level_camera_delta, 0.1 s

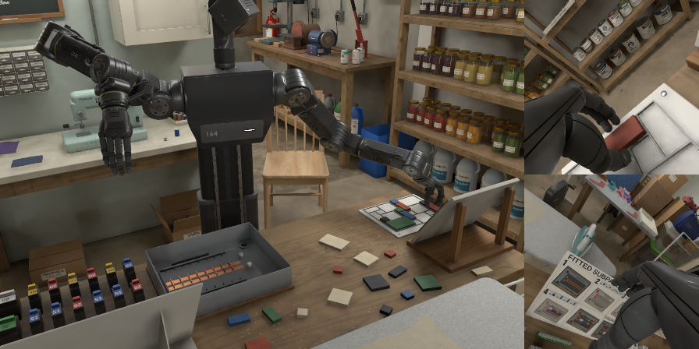R -307 376 943, 0 100 0, 22 0 -98, 81, tips 13 -10 103, 18 89 104, 3 90 105, -11 90 102, -24 88 86. L 596 805 1509, 0 100 0, -89 0 -45, 31, tips 13 -18 105, 20 -62 106, 6 -60 105, -8 -36 47, -18 -35 43. Base. Camera 837, -1 41 91, 100 3 0

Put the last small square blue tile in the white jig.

R500500500 L455486494500515500506t500503500i500497500m500496501r500502505l500501503 B500500500
